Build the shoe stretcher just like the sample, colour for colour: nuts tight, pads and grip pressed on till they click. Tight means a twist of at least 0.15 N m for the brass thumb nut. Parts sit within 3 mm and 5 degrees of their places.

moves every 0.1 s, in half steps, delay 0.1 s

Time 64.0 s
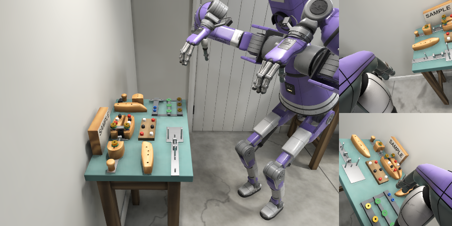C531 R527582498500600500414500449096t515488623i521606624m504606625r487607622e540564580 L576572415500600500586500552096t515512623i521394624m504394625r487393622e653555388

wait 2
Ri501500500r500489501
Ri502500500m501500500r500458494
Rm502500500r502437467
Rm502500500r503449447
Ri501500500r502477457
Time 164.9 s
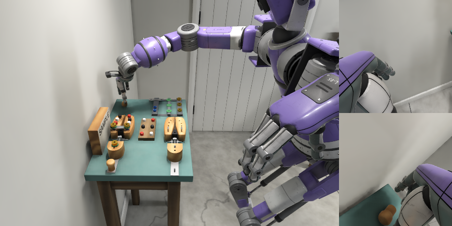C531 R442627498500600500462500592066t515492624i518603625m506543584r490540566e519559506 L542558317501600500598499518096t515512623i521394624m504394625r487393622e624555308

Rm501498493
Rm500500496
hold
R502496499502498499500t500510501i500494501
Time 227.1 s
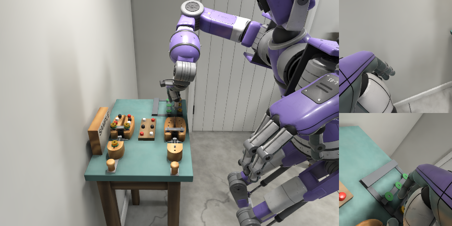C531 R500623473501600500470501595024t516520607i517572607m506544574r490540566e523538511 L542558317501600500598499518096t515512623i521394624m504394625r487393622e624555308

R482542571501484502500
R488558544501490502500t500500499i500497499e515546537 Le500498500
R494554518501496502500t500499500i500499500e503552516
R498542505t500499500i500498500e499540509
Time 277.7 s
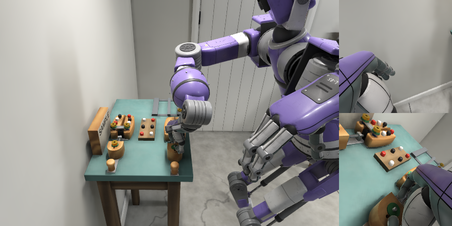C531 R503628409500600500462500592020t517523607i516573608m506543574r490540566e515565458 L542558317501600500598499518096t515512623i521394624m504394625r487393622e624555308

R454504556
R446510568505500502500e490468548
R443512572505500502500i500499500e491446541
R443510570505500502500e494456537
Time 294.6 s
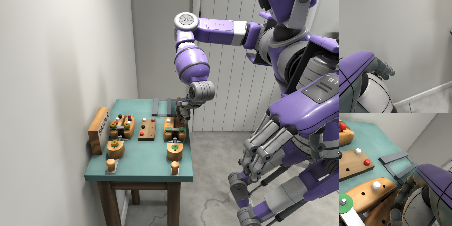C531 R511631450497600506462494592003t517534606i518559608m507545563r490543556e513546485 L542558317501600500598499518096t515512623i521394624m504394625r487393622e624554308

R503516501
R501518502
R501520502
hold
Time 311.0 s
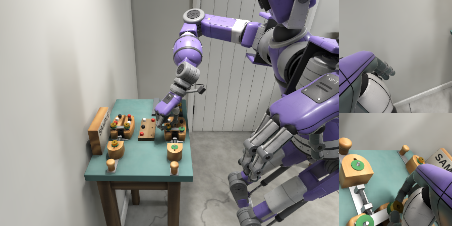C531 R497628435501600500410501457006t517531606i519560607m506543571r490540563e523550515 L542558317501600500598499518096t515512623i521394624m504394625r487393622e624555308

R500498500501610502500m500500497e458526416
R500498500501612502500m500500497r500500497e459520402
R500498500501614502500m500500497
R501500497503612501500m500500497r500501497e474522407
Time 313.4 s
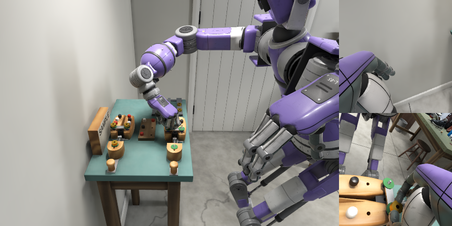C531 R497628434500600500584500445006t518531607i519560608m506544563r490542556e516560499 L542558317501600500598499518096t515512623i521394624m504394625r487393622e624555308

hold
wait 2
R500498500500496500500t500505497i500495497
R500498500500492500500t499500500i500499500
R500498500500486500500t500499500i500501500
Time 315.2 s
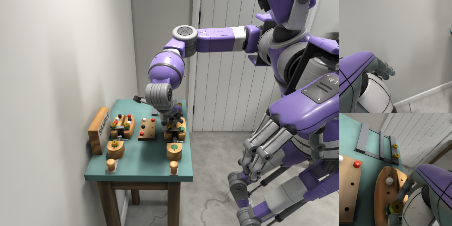C531 R498628434500600499523501597013t518527607i517566608m506543573r490540565e512554474 L542558317501600500598499518096t515512623i521394624m504394625r487393622e624555308

R500500504500392500500
R498500505500392500500
R497500503500394500500
R499500503500394500500
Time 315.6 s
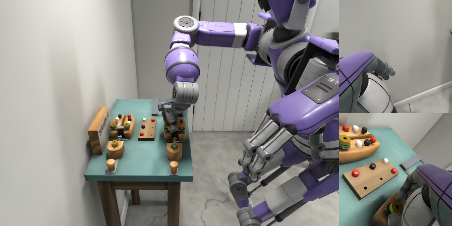C531 R498628435500600500445500583013t518527607i517566608m506543574r490540566e513546480 L542558317501600500598499518096t515512623i521394624m504394625r487393622e624555308

R499500503500396500500e510480565
R496498502500394500500
R494498500500392500500
R496500500500394500500
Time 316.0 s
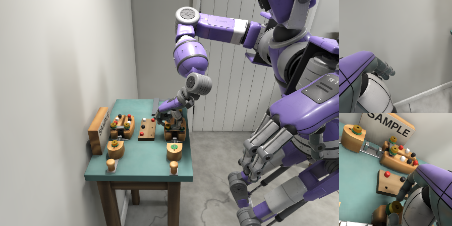C531 R497627435500600501402500519013t518527607i517566608m506543574r490540566e516541495 L542558317501600500598499518096t515512623i521394624m504394625r487393622e624555308

R497500499497394499500e535492594
R497500499497394499500e541520608
R496500502497392499500e543526597
R494500500498398501500
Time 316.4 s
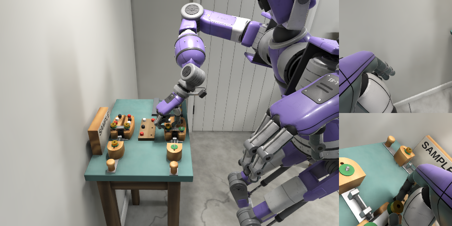C531 R497628435501600501417501444013t518527607i517566608m506543574r490540566e523542514 L542558317501600500598499518096t515512623i521394624m504394625r487393622e624555308

R497502497497402499500
R494498496497436499500
R490494498496472502500
hold
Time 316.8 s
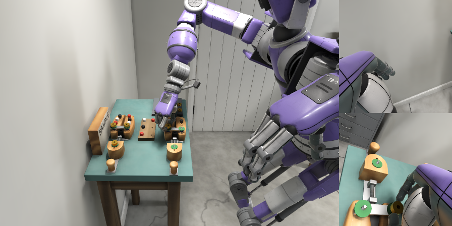C531 R497627434500600500453500412013t518527607i517566608m506543574r490540566e524531511 L542558316501600500598499518096t515512623i521394624m504394625r487393622e624554308

R499500503
Rt500501500i500499500
Rt500505500i500495500
R500502500502502499500
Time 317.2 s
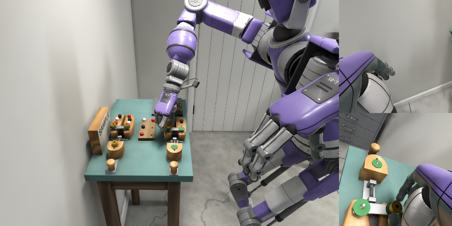C531 R496627434500600500453500412011t518528607i517565608m506543574r490540566e524532511 L542558317501600500598499518096t515512623i521394624m504394625r487393622e624554308

Ri501495500
R500500500500504500500t500498500i501495500e503514512
R500500500499508498500t500500499i500497499e504526520
R502502499499512498500t501505497i501495497m500500498r500501498e505536526
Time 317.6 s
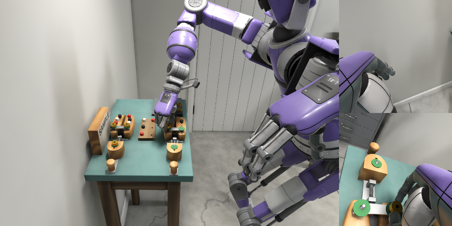C531 R497628434501600500450501413008t517529607i518561608m506543574r490540566e525534513 L542558317501600500598499518096t515512623i521394624m504394625r487393622e624555308

R503502501500528500500t501511495i502491494m500500497r500500497
R503502501500550500500m500500497
R503500501500574500500t501510496i501490496m500500497r500500497
R502500499501596502500i501490496m500500497r500500497
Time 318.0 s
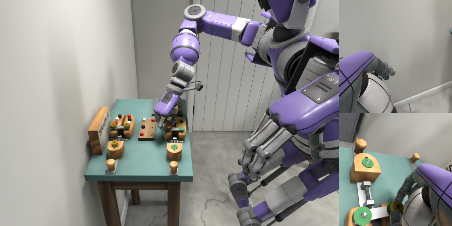C531 R497628435501600500423501436005t517532605i518561607m506544570r490540562e525547518 L542558317501600500598499518096t515512623i521394624m504394625r487393622e624555308

R500500500501608502500m500500497e468550449
R500500500501610502500m500500497r500500497e458528420
R500500500501614502500e456520406
R499500498501612502500m500500497r500501497
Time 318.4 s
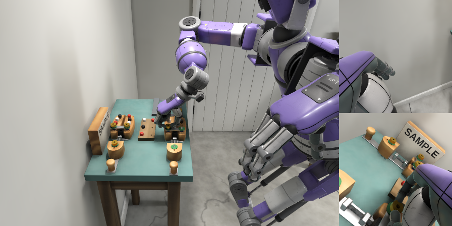C531 R497628435501600499400501510005t517532606i518561607m506544567r490541559e518554504 L542558317501600500598499518096t515512623i521394624m504394625r487393622e624555308

R501500497501612502500e470522404
R501500497502612499500e476486395
R499500498502610499500t502510495m500501498r500501499e483474407
R500500500503612501500e490478420
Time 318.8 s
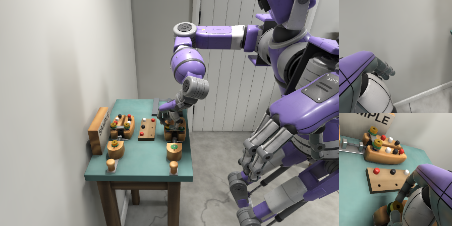C531 R498628435500600499438501579005t517532606i518561607m506544564r490542557e513554485 L542558317501600500598499518096t515512623i521394624m504394625r487393622e624555308

R500500500503614501500e496484432
R499500498502612499500e498488444
R499500498502612499500e500502463
R499498498500612500500
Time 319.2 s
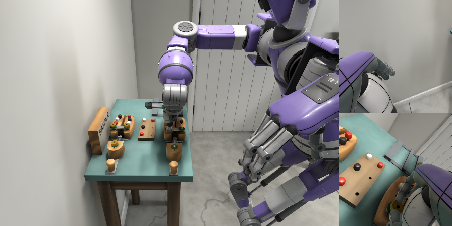C531 R498628434500600500516500599006t518532606i518561607m506545563r490542556e512553474 L542558317501600500598499518096t515512623i521394624m504394625r487393622e624555308

R497500499500612500500
R498500501500614500500
R498500501500610500500
R498500501500612500500
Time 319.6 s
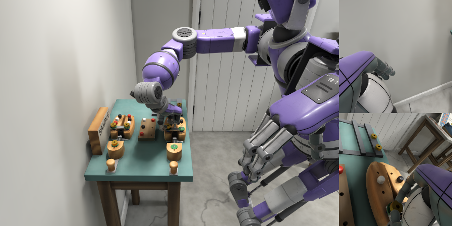C531 R498628434500600500583500556006t518532606i518561608m506545563r490542556e512559477 L542558317501600500598499518096t515512623i521394624m504394625r487393622e624555308

R499500498498612501500e502508556
R499500498498612501500
R497498499500612500500e517512588
R497498499499610498500
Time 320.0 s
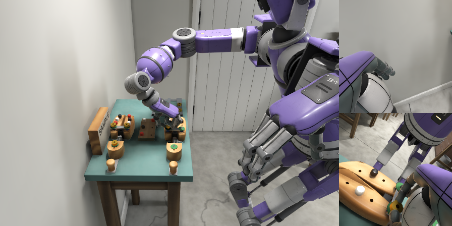C531 R497628434499600501597501477006t518532606i518561608m506545563r490542556e514561491 L542558317501600500598499518096t515512623i521394624m504394625r487393622e624555308

R499498498497578499500
R499498498498536501500
hold
hold
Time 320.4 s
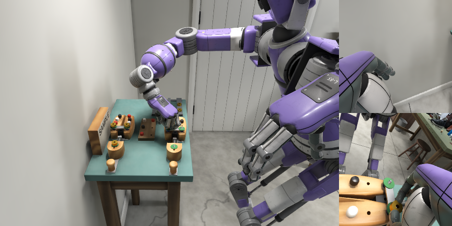C531 R497628434500600501583500445006t518532606i518561608m506545563r490542556e517562500 L542558317501600500598499518096t515512623i521394624m504394625r487393622e624555308

R502498499498496501500t501508496r500501499
R502500499498492501500t500504498i501495498
R500500500500486500500t500499500i500500501r500499500
R502500499500476500500i500501500r500499501
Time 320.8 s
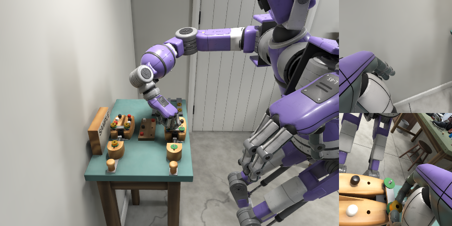C531 R497628434500600500586500450007t518531607i518561608m506545563r490543556e516562499 L542558317501600500598499518096t515512623i521394624m504394625r487393622e624555308

R501500497500454500500t500498500i500502499
R501500497500432500500t500498499i500502499
R504500498503410501500t499496500i499503499
R504500500503398501500t499496500
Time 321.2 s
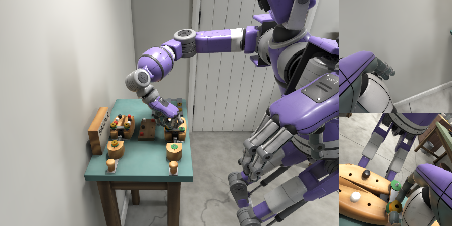C531 R498628434500600499600500495011t519528606i518564608m506545563r490542556e514562488 L542558317501600500598499518096t515512623i521394624m504394625r487393622e624555308

R503500501501394502500i500502500
R501500502500392500500t499500500m500499505r500499504
R502500504502390499500i500501500m500500506r500499505e497478458
R503500503503392501500m500500506r500498506e498466470
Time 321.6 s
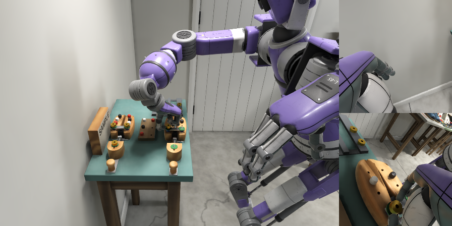C531 R498628434501600499574500568014t517526607i518566608m506544567r490541560e512559476 L542558317501600500598499518096t515512623i521394624m504394625r487393622e624555308

R501498502501392502500t500501500m500500506r500499505e499448477
R499498503501394502500m500499505r500500504
R500500504500394500500r500500503
R500500504500394500500m500500502
